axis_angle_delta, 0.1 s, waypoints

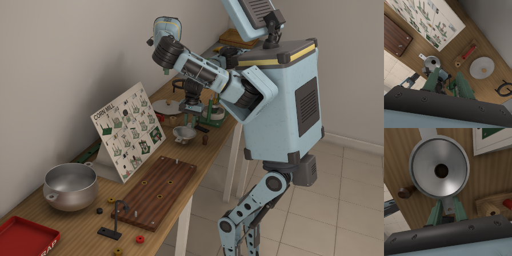R 371 103 60, 0 0 -100, 96 28 0, 25. L 480 178 330, 0 0 -100, 71 -71 0, 41. Base. Camera -611 1661 1020, 47 -75 -47, -82 -57 10

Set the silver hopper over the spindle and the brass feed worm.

right position: -0.1 -0.1 3.0; rotation: -0.70 0.35 0.62 0.8; gripper: 0.0
left position: 0.0 0.0 0.0
base: 0.0 0.0 0.0
